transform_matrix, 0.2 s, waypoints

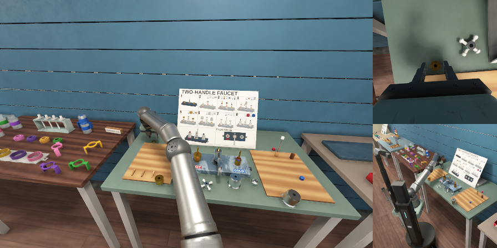R 781 -237 37, 24 -24 -94, -71 -70 0, 43. Base. Camera 4 94 595, 68 -54 -49, -62 -79 0
matrix: 0.658 -0.715 0.237 0.781 -0.673 -0.699 -0.242 -0.237 0.339 0.000 -0.941 0.037; gripper: 0.043
base: 0.000 0.000 0.000

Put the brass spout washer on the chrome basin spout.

matrix: 0.656 -0.716 0.239 0.782 -0.674 -0.698 -0.241 -0.237 0.339 -0.002 -0.941 0.028
